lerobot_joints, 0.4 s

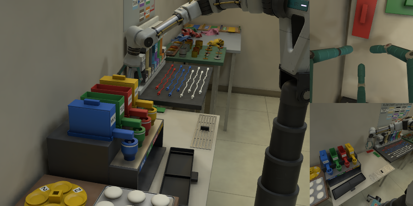R joints 72 69 -98 89 75 -59 -109, 556 -547 134, 14 -7 -99, -70 70 -14, 38, tips 0 -25 199, 22 13 199, -22 13 200. Torso joints 457. Base. Camera 765 1079 742, -20 -91 -37, -98 20 3
{"j1.pos": 72.0, "j2.pos": 69.4, "j3.pos": -98.0, "j4.pos": 89.2, "j5.pos": 75.4, "j6.pos": -59.3, "j7.pos": -109.4, "grip.pos": 22, "thumb_x.pos": 0.0, "thumb_y.pos": -25.5, "thumb_z.pos": 199.2, "index_x.pos": 21.7, "index_y.pos": 12.9, "index_z.pos": 199.1, "middle_x.pos": -21.8, "middle_y.pos": 12.7, "middle_z.pos": 199.7, "t1.pos": 457.0, "forward.pos": 0.0, "left.pos": 0.0, "turn_left.pos": 0.0}

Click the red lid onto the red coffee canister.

{"j1.pos": 64.5, "j2.pos": 68.2, "j3.pos": -99.2, "j4.pos": 76.6, "j5.pos": 78.5, "j6.pos": -46.4, "j7.pos": -135.6, "grip.pos": 22, "thumb_x.pos": 0.0, "thumb_y.pos": -25.7, "thumb_z.pos": 199.3, "index_x.pos": 22.1, "index_y.pos": 13.0, "index_z.pos": 199.1, "middle_x.pos": -22.3, "middle_y.pos": 12.6, "middle_z.pos": 199.8, "t1.pos": 457.0, "forward.pos": -0.1, "left.pos": -0.1, "turn_left.pos": 0.0}
